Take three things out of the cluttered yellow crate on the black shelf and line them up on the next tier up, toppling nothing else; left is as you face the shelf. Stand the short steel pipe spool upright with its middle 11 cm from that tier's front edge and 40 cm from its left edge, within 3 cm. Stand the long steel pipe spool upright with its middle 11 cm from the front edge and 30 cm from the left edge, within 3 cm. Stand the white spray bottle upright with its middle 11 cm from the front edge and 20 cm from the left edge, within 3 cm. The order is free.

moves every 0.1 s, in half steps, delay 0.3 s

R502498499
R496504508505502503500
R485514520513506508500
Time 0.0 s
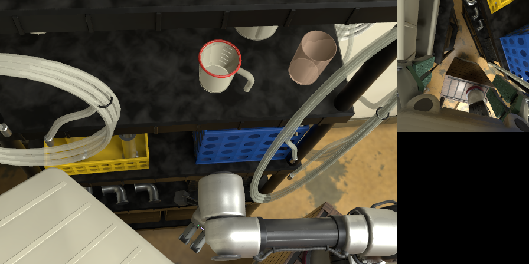C569 R530775299500600500563500578112

R477526533522508514500
R470534544527510518500
R468534544527510518500
R471528539523510518500
R482518527517506513500
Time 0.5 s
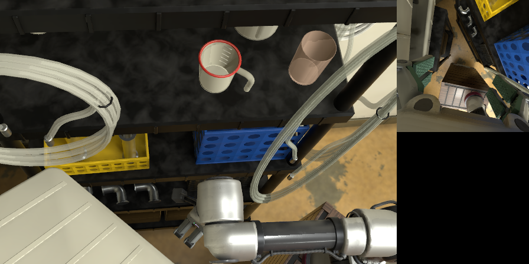C569 R526780306493599513567495574112

hold
hold
hold
R502498499501500502500
R499500503503500503500
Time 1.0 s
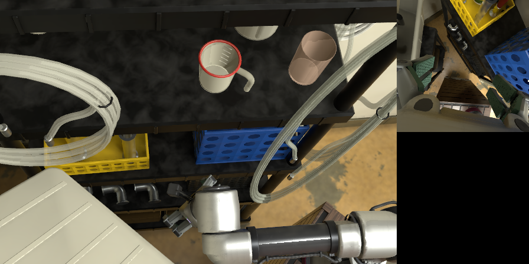C569 R521785311486596525571492570112

R490510514509504508500
R480520528516508511500
R472530541523510518500
R466536549527510523500
R463538554527510525500
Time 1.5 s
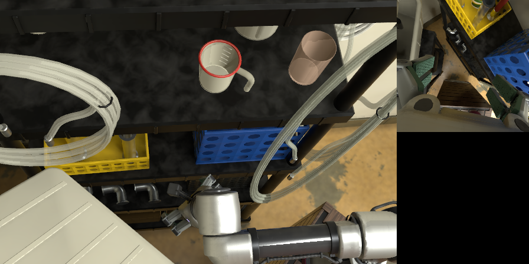C569 R519787315482593531573491568112

R460538556530508526500
R458540556530508526500
R458540556528506527472
R458540558528504527500
R460538558526502527500
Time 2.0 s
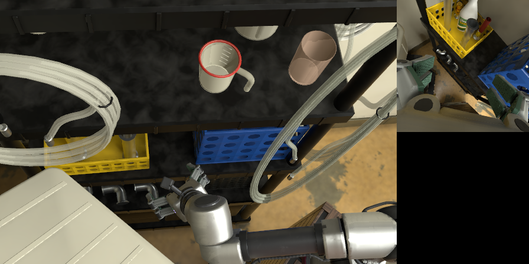C569 R509797328469579554580491559112

R461538553523502524500
R464534550522500522500
R466534549521498520500
R470532548520498521500
R472528543515498520500
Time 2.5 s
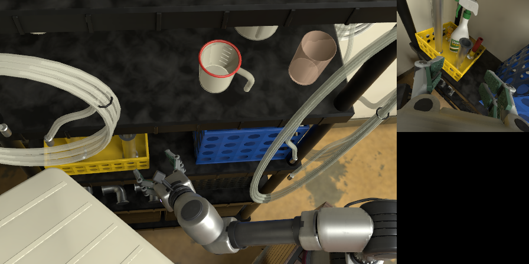C569 R498807342457558569583495555084

R478522535514496516500
R488512521
R496502508504498505500
hold
hold
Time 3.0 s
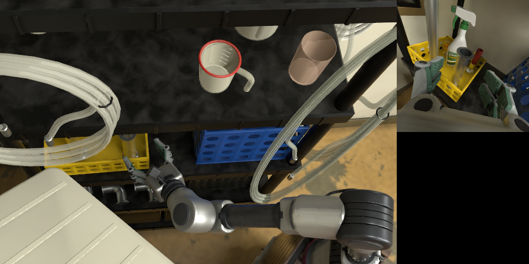C569 R492814352449543575583499556084

R492506513
R480516528
R470524542
R468524542
R470524544
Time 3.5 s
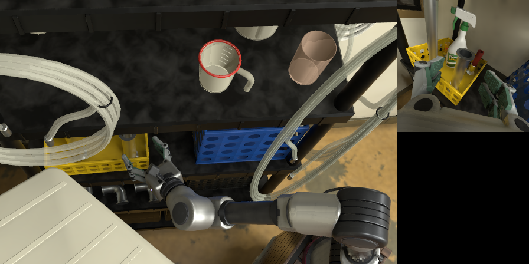C569 R489816355449542575583500556084

R473522540
R478516535
R484512527
R487508519
R491506516
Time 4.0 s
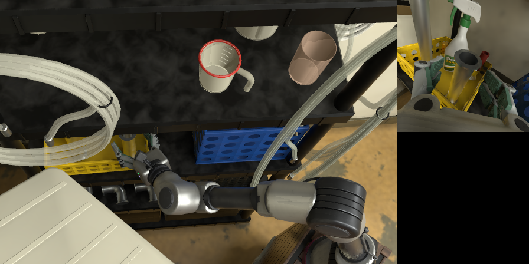C569 R481822366449542575583500556084

R495502510
R499498503
hold
R501496497500500500460
R502496499500500500460
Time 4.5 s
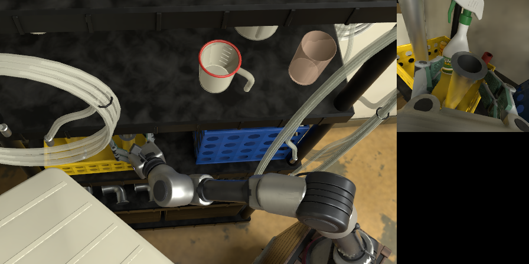C569 R479824369449542575582500557084

R502496499500500500460
hold
hold
R501498497500500500460
R501498497500500500460
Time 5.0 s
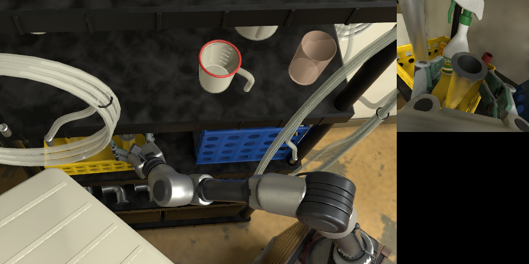C569 R479824369449542575582500557075

R501498497500500500490
R502498499500500500490
R502498499500500500490
R502496499
R502482506
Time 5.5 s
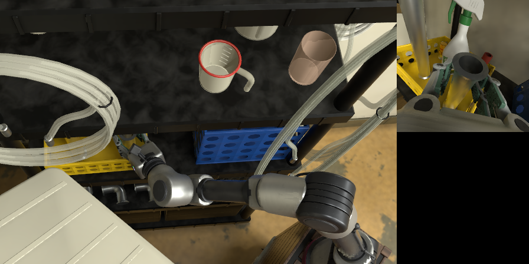C569 R479824369449542575583500556048

R500466513
R500442519503500501500
R501424516504500501500
R504416507507500502500
R505414496507502502500
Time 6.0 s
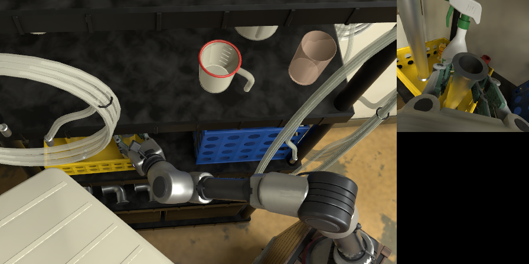C569 R479819372449542575582499557048

R508424485507502502500
R509430476
R512442466503502501500
R513448456
R515456444500502500500
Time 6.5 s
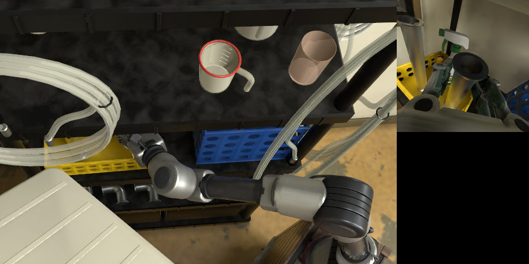C569 R480802371449538577583497556048

R516458435498500501500
R520460426496502499500
R522456419496502499500
R521456423
R518460439498500501500
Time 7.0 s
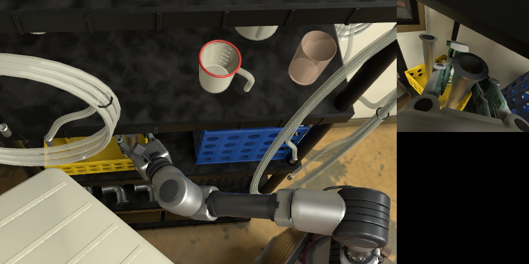C569 R483791359450539577583498555048

R511474465498500501500
hold
hold
hold
hold
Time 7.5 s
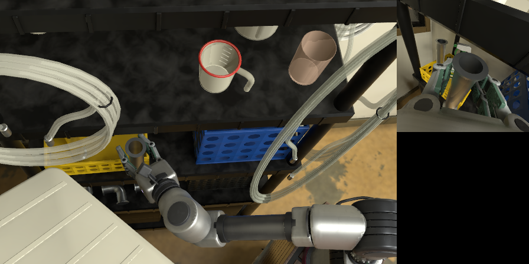C569 R487783344450541577584499555048

hold
R504492499
hold
R503492497
hold
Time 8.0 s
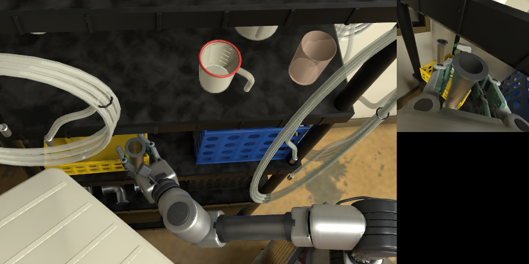C569 R487783344450541577584499555048

hold
hold
R509472484
R515446470
R522418463498500501500
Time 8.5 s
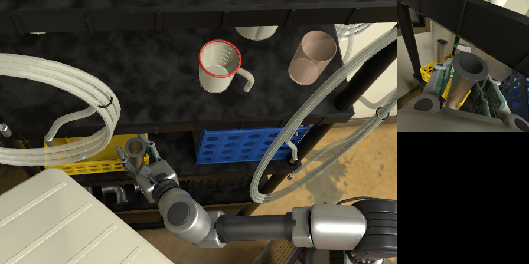C569 R487782344450541577584499555048

R522404470
R522390478498500501500
R522386489498500501500
R520384497498500501500
R522384503498500501500
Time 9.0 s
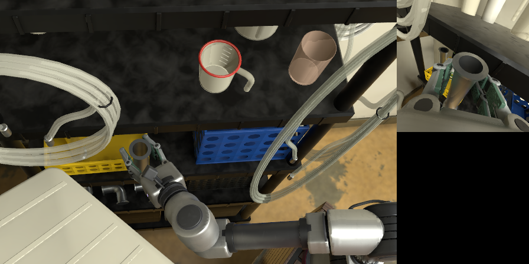C569 R491766338450542576584499555048

R521384506498498501500
R522384509499498503500
R523384511497498503500
R524386515497498503500
R523388526496498506500
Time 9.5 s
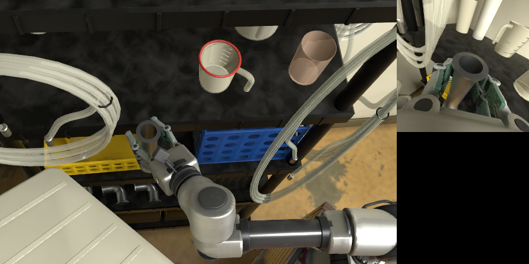C569 R496735338449544574583501556048

R522398541
R520420567
R515448590504500501500
R513472608506500500500
R511488610508500497500
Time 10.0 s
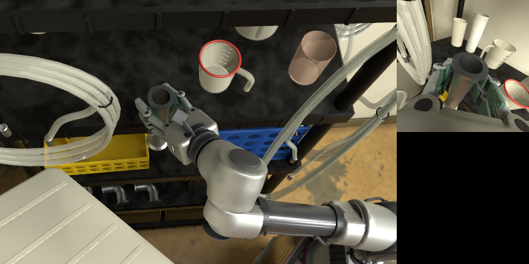C569 R501710347447546572582505557048

R511498610508502497500
R509508602
R507518584504502501500
R507528559
R505530528
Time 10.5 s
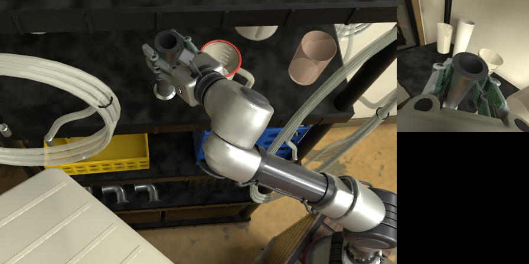C569 R503708372448543574582501557048

R504528507
R503522495
R503516495
R503508495
R501502497
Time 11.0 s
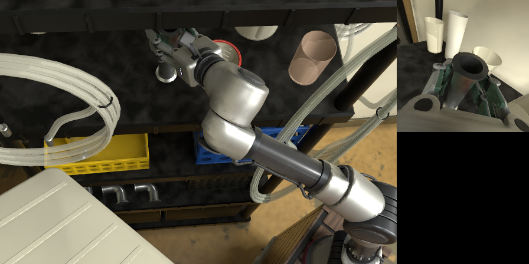C569 R504715383448542575582500557048

hold
hold
hold
hold
hold
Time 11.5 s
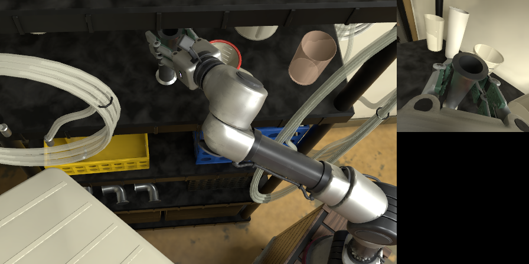C569 R504717383448542575582500557048

hold
hold
R503498495
R503500495
R503504497
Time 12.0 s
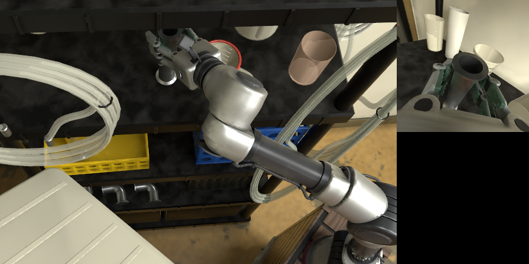C569 R504717383448542575582500557048

R502508499
R501496497
hold
hold
hold
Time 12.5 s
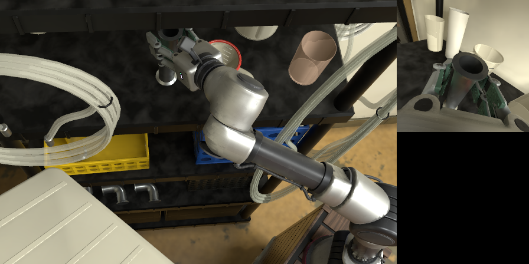C569 R504717383448542575582500557048

hold
hold
R502496499500500500529
hold
hold
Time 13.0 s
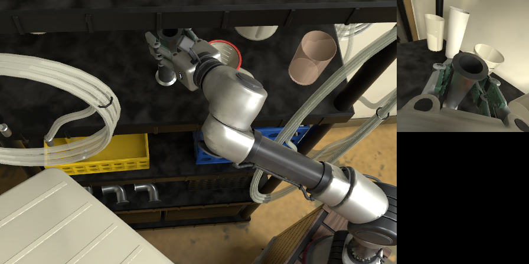C569 R504717383448542575582500557048

hold
hold
hold
hold
hold
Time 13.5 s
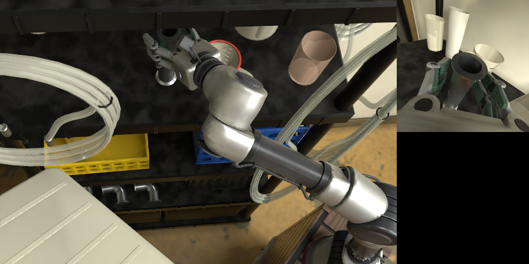C569 R504717383448542574582500557074

R504496494
R513488481
R523480469
R529474461
R528478457
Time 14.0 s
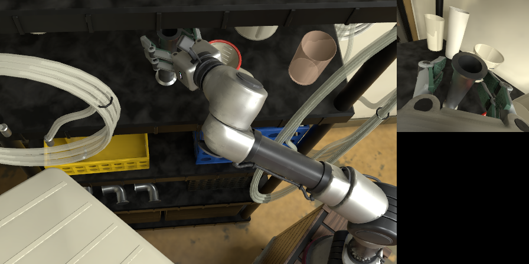C569 R504717383448542575582500557078

R527488442500502500500
R522504427500504500497
R509534419497506499500
R493562422497508499500
R482580428497508499500
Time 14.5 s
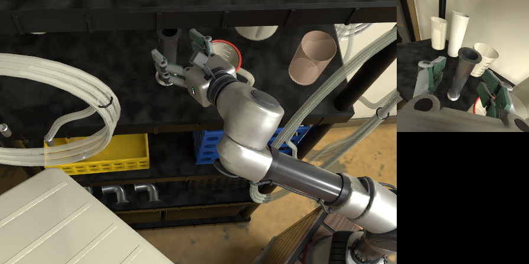C569 R511713371449542575583500556078

R479584431498506501500
R477588436498506501500
R475590439498508501500
R475592443498508501500
R474592447500506500500
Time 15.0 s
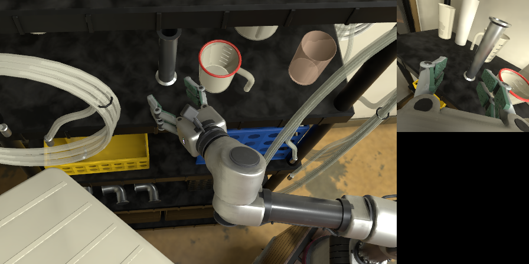C569 R507733351454542578586501550074

R472596454500506500500
R472598465499506503500
R468600479499506503500
R465600497501506502500
R463598516500506500500
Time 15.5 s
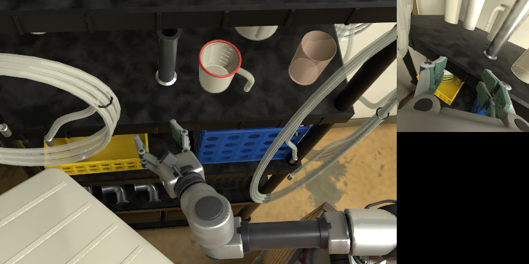C569 R499757339459541581590502544074

R463592534500506500500
R461584547503504501500
R460580556502504499500
R460578562502502499500
R461574566502502499515
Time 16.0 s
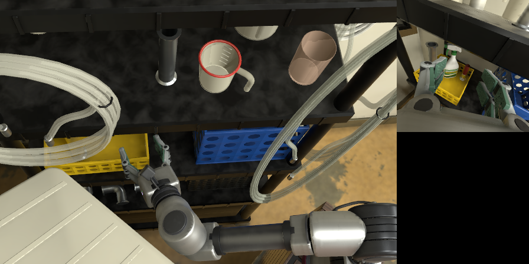C569 R489782344463540584592502539074

R461574566504502499500
R461572566504502501537
R460572568
R461570568503500501500
R465568565
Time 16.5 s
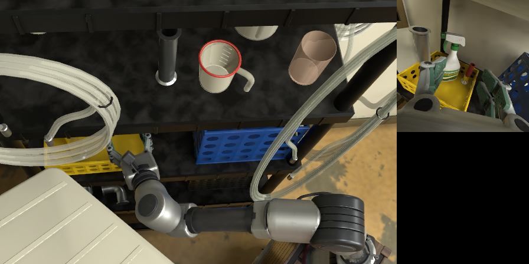C569 R479800359466539585593500537077

R468560557
R474548549503498501500
R482532535
R491514518
hold
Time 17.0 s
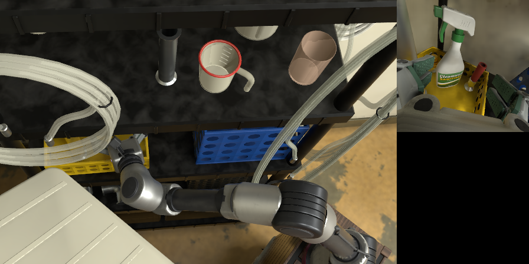C569 R469819376466537586593500536111

hold
hold
hold
R494498519
R484500539
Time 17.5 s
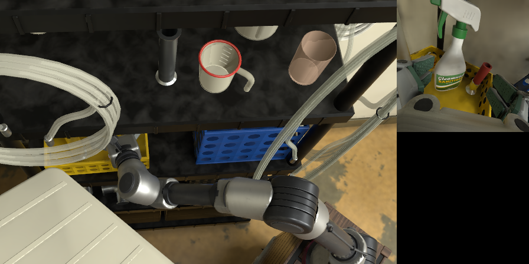C569 R468821379466537586593500537112

R476502554501498502500
R470502556
R464504556499498504500
R458508550500500506500
R458514537
